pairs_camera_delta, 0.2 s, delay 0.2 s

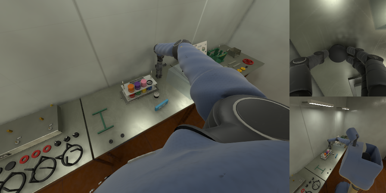R 167 -268 1293, 0 61 79, 16 78 -61, 51, tips 0 -38 176, 15 35 178, -15 36 178. Base. Head -30 52. Camera 883, 0 -61 -79

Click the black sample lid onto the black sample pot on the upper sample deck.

position x=+12 y=+2 z=-46 rotation rx=+0.1 ry=+0.8 rz=+0.7 grip=-15 thumb thumb_x=+0 thumb_y=+9 thumb_z=-2 index index_x=+0 index_y=-6 index_z=-1 middle middle_x=+0 middle_y=-5 middle_z=-1 | head pan=+0.1 tilt=-0.1
